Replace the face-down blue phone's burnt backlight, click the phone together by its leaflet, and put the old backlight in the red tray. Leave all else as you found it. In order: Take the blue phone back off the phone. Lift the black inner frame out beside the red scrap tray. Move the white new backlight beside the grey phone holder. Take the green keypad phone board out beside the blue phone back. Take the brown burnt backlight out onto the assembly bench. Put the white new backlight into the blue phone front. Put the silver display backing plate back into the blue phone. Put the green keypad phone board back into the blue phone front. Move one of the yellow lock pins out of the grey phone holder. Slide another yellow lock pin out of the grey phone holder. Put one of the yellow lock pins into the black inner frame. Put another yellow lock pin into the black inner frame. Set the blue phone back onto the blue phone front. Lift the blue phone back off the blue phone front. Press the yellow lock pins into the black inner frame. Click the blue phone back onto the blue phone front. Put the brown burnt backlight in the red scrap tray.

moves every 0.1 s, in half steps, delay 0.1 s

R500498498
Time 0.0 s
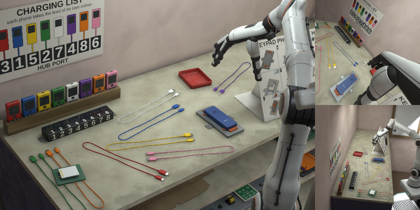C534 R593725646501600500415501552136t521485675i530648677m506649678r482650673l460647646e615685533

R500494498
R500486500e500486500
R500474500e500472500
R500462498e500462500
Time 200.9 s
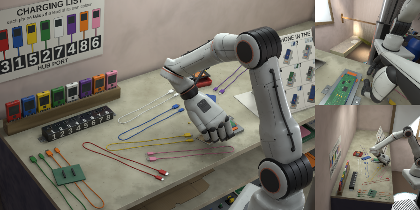C534 R583777618536590524559498419005t524547655i525586656m509561605r486557593l469555584e586659561

R511520515500526500500
R509524513500520500500
R504520506500508500500
hold
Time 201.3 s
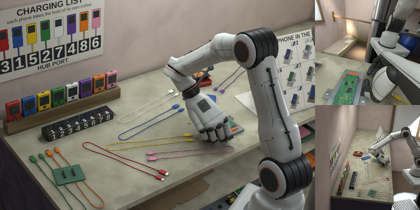C534 R585781621538591519548498412005t524547655i525586656m509561605r486557593l469555584e585663567

R502502500
R502500498500500502500
R502500498
hold
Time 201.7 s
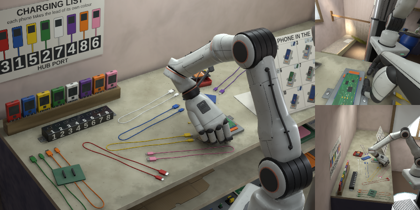C534 R585782621538591518547498412005t525548654i525586656m509561605r486557593l469555584e585663567

Rt500499500
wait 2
Rt500504500i501495500
hold
Rt500504500i501495500
Rt499503500i500495500
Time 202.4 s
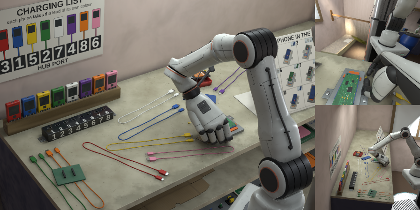C534 R585782621538591518547498412000t525550654i526582657m509561605r486557593l469555584e585663567

Ri500495500
Rt499503501i500495500
Rt500499501i500499500
Rt500500499i500498498m500500499r500500499l501500499
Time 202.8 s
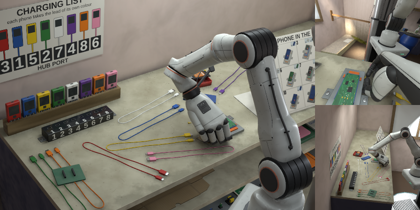C534 R585782621538591518547498412000t524553654i526578657m509561605r486557593l469555584e585663567

Rm500500496r500500496l501501497
Rt500502499i500497499m500500496l501501496
Rm500500496r500500496
Rm500500496r500501497l500501497
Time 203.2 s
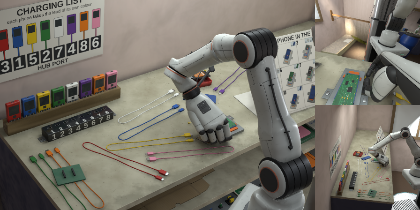C534 R585782621538591518547498412000t524552654i526577656m509562602r486557590l470556581e585663567

Rm500501497r499501497
hold
R500500498
R498498496
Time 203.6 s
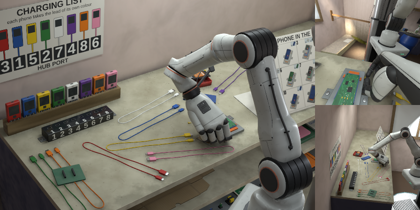C534 R585782621538591518547498412000t524552654i526577657m509562598r486558587l469557578e585663567

R496498496
R496498494
R496498494
R496498494
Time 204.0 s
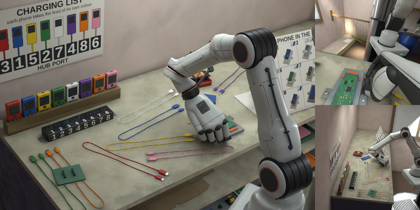C534 R584782620538591518547498412000t524552654i526577657m509562598r486558587l469557578e585663567

hold
hold
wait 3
R500498498
R498496496
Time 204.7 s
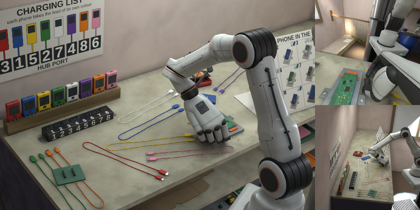C534 R584782620538591518547498412000t524552654i526577657m509562598r486558587l469557578e585663567

R496494494
R496492494
R493492492
R491492491
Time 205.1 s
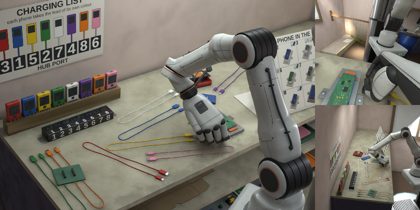C534 R582780619538591518547498412000t524552654i526577657m509562598r486558587l469557578e585663566

R491494493
R496496494
hold
R500498498
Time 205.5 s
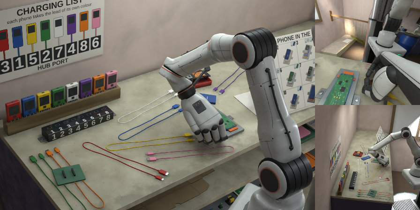C534 R581780617538591518547498412000t524552654i526577657m509562598r486558587l469557578e584662565

hold
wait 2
R498498502500484500500
R494498506500470500500
R490498507502464500500
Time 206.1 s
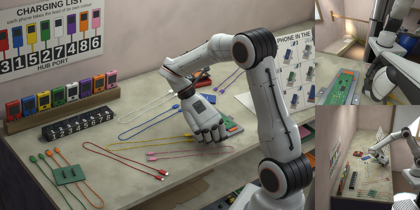C534 R581780618537591520551498414000t524552654i526577657m509562598r486558587l469557578e584662564

R493498509502464500500
R493498509500464500500
R493498509500464500500
R493498509500462500500
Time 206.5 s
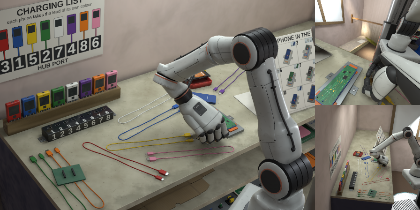C534 R578779620530591529572498431000t524552654i526577657m509562598r486558587l469557578e583659559

R493496509500464500500
R493498509500464500500
R493498509502464500500
R495498508502464500500
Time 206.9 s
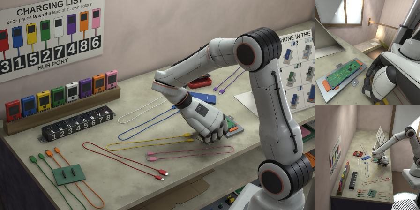C534 R575779623521591537589498455000t524552654i526577657m509562598r486558587l469557578e585657554

R493496509500464502500
R495498508500464500500
R494498506500464500500
R494498506500464500500
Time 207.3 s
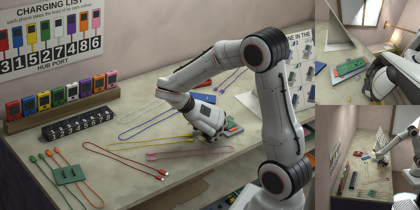C534 R573779625510591541598498480000t524552654i526577657m509562598r486558587l469557578e588654548

R495498508500462500500
R495498508500464500500
R493498509500464500500
R493498509500464500500
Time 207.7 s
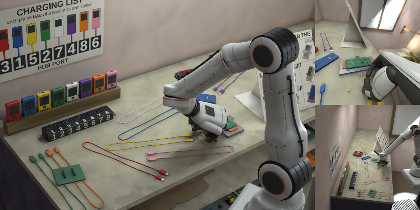C534 R571779627498591542600498509000t524552654i526577657m509562598r486558587l469557578e593651543

R495500510500464502500
R495498510500464502500
R495498508500466500500
R495498508500464500500
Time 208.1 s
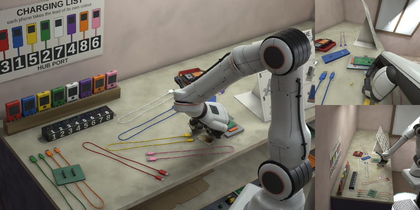C534 R568779629486591539593498536000t524552654i526577657m509562598r486558587l469557578e599649538

R495500510500464500500
R495500508500466500500
R497502508500468502500
R498508506502480502500
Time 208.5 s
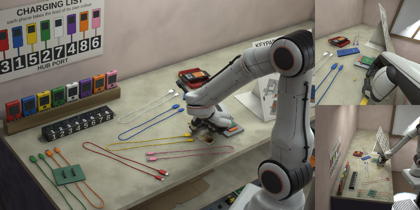C534 R566780631477592533579498561000t524552654i526577657m509562598r486558587l469557578e604647534

R498514504502492500500
R498510502
hold
Rm500500499
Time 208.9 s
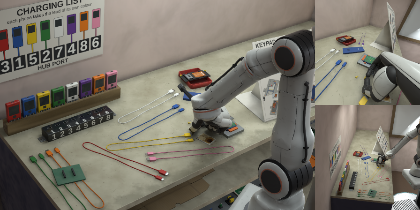C534 R565782632474591531573498568000t524553654i526576657m509562598r486558587l469557578e604647535

R500500500t500501500i500499499r500501499
hold
Ri500499500
hold
Rt500498501i500503501m499500503r500499502l501499502
Rt500495501i499508501m499498505r500500503l500500502
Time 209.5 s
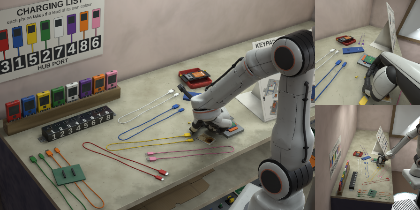C534 R565782632474591531573498568000t525555653i527575656m509562597r486559586l469557578e604647535

Rt500493501i499511500m500498506r500500503l500500504
Rt500493501m500499505r500500503l500500502
Rt499495501i498508501r500500503l500500502
Rt499496501i498508503m500501502r500500503l501499502
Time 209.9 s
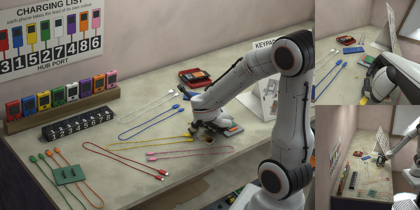C534 R565782632474591531573498568001t525549654i526581655m509560603r486558590l469557582e604647535

Ri498508503m500501501
Ri498509503r500499502
Ri498509503l500499501
Rt500499500i498510503
